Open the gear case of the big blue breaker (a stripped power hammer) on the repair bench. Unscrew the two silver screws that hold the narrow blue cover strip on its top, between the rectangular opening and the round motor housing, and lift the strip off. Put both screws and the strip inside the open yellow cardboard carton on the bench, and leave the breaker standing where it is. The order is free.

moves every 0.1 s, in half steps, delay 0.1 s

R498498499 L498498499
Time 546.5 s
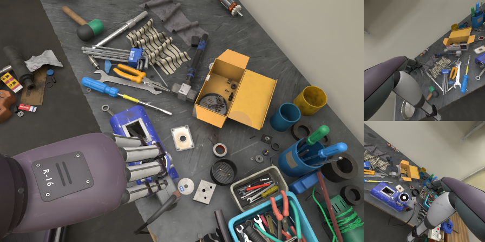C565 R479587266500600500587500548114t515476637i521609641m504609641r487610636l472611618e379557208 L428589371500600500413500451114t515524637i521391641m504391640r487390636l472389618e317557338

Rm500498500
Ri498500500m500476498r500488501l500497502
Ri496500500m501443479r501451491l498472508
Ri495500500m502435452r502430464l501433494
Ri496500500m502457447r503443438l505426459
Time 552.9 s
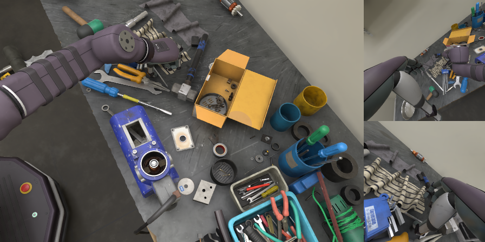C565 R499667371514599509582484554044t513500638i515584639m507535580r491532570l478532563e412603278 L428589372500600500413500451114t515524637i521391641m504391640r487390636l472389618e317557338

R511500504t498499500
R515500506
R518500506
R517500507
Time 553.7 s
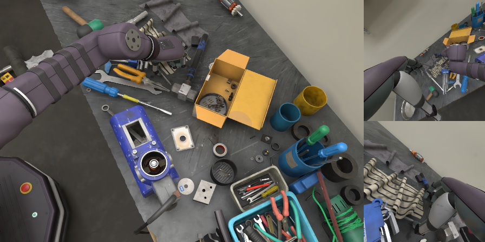C565 R502667373514599509582484554042t514501639i515581638m507535580r491532570l478532562e413609281 L428589372500600500413500451114t515524637i521391641m504391640r487390636l472389618e317557338

R489492491497498505500t501504500i500497500r500501497l500501497
R486500489496498507500t500504500i500497500m500500498
R486502489495500509500t500496494i500497484m500500504r500499503l500499503
R486504489495500509500t500502484i500497484l500499504
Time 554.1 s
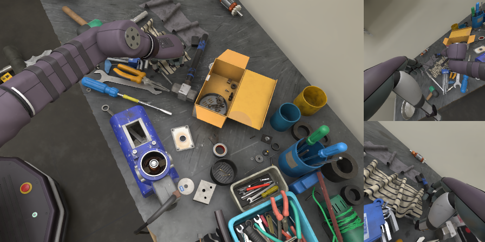C565 R501665372512599508582486555032t515509639i515575638m507535576r491533566l478533559e413608280 L428589372500600500413500451114t515524637i521391641m504391640r487390636l472389618e317557338

R486502489495500509500t500503484i500496489
R487504487495500509500t499507489i500491498r500500501
R487502487495500509500t500510496i501488500
R487502487495500509500t501511499i501488500
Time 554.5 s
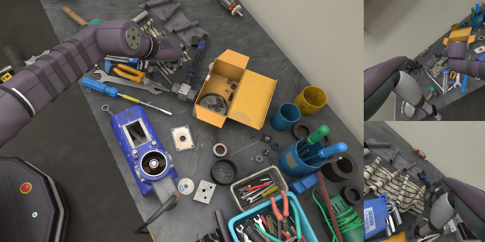C565 R499666371507600505583491555024t515512623i515568623m507535580r491532570l478532563e414608280 L428589372500600500413500451114t515524637i521391641m504391640r487390636l472389618e317557338

R487502490495500509500t501510500i500495500
R487504490493500508500t501507500i500497500
R489506491494500506500
R491508492497500505500t499498499i501493497m500500499l500500499
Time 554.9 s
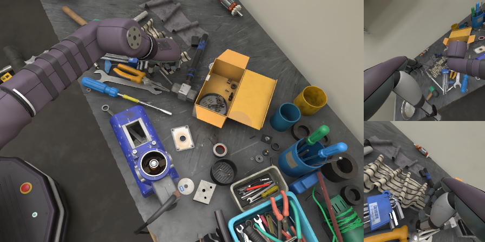C565 R496667369502600502583497555007t516525622i516558623m507535580r491532570l478532563e414609280 L428589372500600500413500451114t515524637i521391641m504391640r487390636l472389618e317557338

R492508493498500503500t500507497i503485492m500500496r500501497l500500497
R494510494t500501500i500501500m500500501r500500501l501500500
R495508497t500500501i499503502m500500502r500500501l500500501
Rt500498502i498508504r500499502
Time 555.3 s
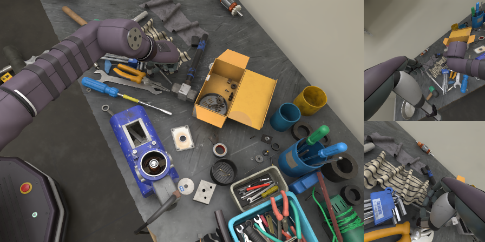C565 R495669368500600500583500555000t516530620i518549619m507535577r491533568l478532561e414609280 L428589372500600500413500451114t515524637i521391641m504391640r487390636l472389618e317557338

hold
hold
R499498497
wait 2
R501506498500488500500
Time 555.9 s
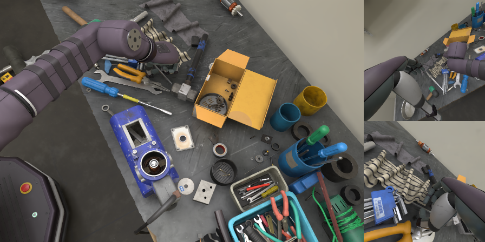C565 R495669368500600500583500555003t516528622i516557623m507535580r491532570l478532562e414609280 L428589372500600500413500451114t515524637i521391641m504391640r487390636l472389618e317557338

R504512500500478500500
R504516500500478500500
R503514502
R500512500
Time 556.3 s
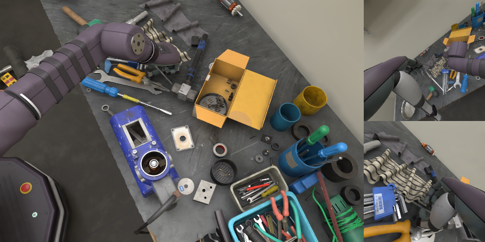C565 R496671368500600500578500562003t516528622i516557623m507535580r491532570l478532562e416611280 L428589372500600500413500451114t515524637i521391641m504391640r487390636l472389618e317557338

R500512500
R500508500500498500500
R500506500
R500504500
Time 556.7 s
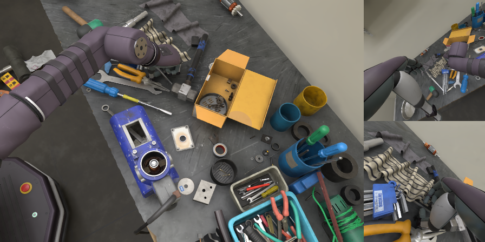C565 R496673369500600500577500564003t516528622i516556622m507535580r491532570l478532562e416613280 L428589372500600500413500451114t515524637i521391641m504391640r487390636l472389618e317557338

hold
hold
Ri500501501
Rt501505500i500496501
hold
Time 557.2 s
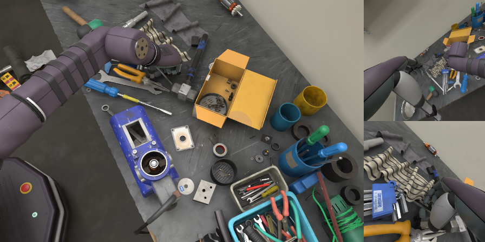C565 R496673369500600500576500564003t516527622i517556622m507535580r491532570l478532562e416614280 L428589372500600500413500451114t515524637i521391641m504391640r487390636l472389618e317557338

Ri501496501
R497504498t500502500i500500501
Ri500501500
Rt500502500
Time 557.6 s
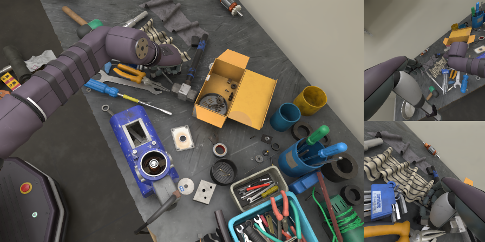C565 R497673369500600500577500564000t517532622i517554623m507535580r491532570l478532562e416614280 L428589372500600500413500451114t515524637i521391641m504391640r487390636l472389618e317557338

hold
Rt501503500
hold
hold
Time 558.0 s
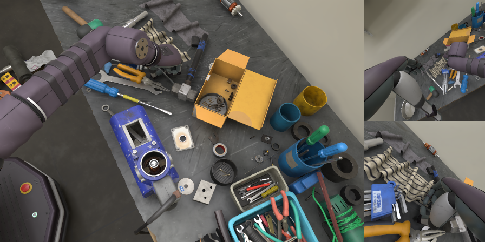C565 R497673369500600500577500564000t517534622i517554622m507535580r491532570l478532562e416614280 L428589372500600500413500451114t515524637i521391641m504391640r487390636l472389618e317557338

Rt500502500
hold
hold
Rt500502500
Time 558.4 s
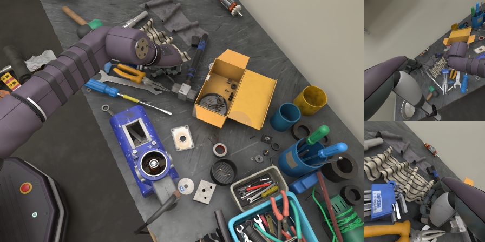C565 R497673369500600500576500564000t518537622i517554622m507535580r491532570l478532562e416614280 L428589372500600500413500451114t515524637i521391641m504391640r487390636l472389618e317557338

hold
hold
Rt500498499i500499500
Rt500500498i500497499m500500498r500501498l500500499
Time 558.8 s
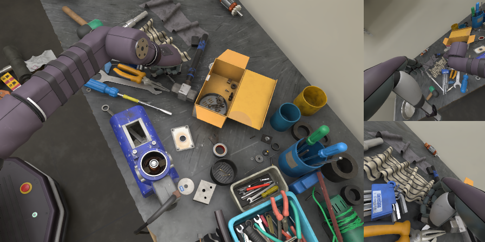C565 R497673369500600500576500564000t518538622i517554622m507535580r491532570l478532562e416614280 L428589372500600500413500451114t515524637i521391641m504391640r487390636l472389618e317557338

Rt500503498i501495498m500500496r500500496l500500497
Rt500504498i501495498m500500496r500500496
Rm500500496r500500496l500501497
Rm500500496r500501496l500501497
Rm500500496l500501497
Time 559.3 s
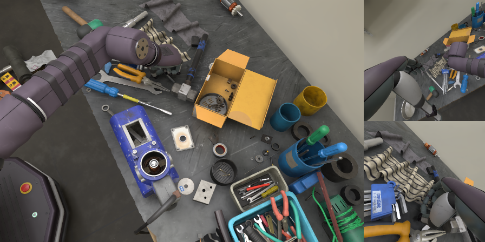C565 R497674369500600500577500564000t517537620i517553622m507535574r491532565l478532559e416614280 L428589372500600500413500451114t515524637i521391641m504391640r487390636l472389618e317557338

Rm500500496r500501497l500501497
Rm500500496r500501497l500501497
Rm500500496r500501497l500501497
Rm500501497r500501497l500501497
